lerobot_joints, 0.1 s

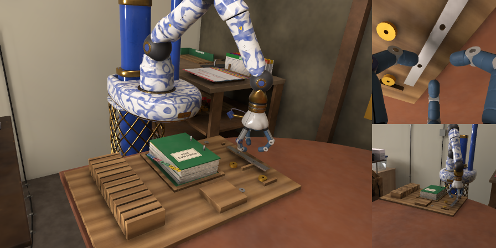R joints -11 45 16 110 -24 28 -47, 461 180 64, 1 1 -100, -1 100 1, 48, tips 0 -32 133, 28 16 133, -28 16 133. Torso joints 549. Base. Camera 1071 -516 524, -77 51 -39, 53 84 6
{"j1.pos": -11.1, "j2.pos": 44.8, "j3.pos": 16.0, "j4.pos": 109.8, "j5.pos": -24.0, "j6.pos": 27.7, "j7.pos": -46.8, "grip.pos": 34, "thumb_x.pos": 0.0, "thumb_y.pos": -31.8, "thumb_z.pos": 132.6, "index_x.pos": 27.9, "index_y.pos": 16.0, "index_z.pos": 132.6, "middle_x.pos": -27.7, "middle_y.pos": 16.1, "middle_z.pos": 132.8, "t1.pos": 549.4, "forward.pos": 0.0, "left.pos": 0.0, "turn_left.pos": 0.0}

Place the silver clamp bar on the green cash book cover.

{"j1.pos": -11.5, "j2.pos": 45.5, "j3.pos": 15.5, "j4.pos": 109.8, "j5.pos": -24.3, "j6.pos": 26.9, "j7.pos": -46.4, "grip.pos": 34, "thumb_x.pos": 0.0, "thumb_y.pos": -31.0, "thumb_z.pos": 132.8, "index_x.pos": 28.1, "index_y.pos": 16.1, "index_z.pos": 132.7, "middle_x.pos": -28.1, "middle_y.pos": 16.5, "middle_z.pos": 132.7, "t1.pos": 549.5, "forward.pos": -0.1, "left.pos": 0.1, "turn_left.pos": 0.0}
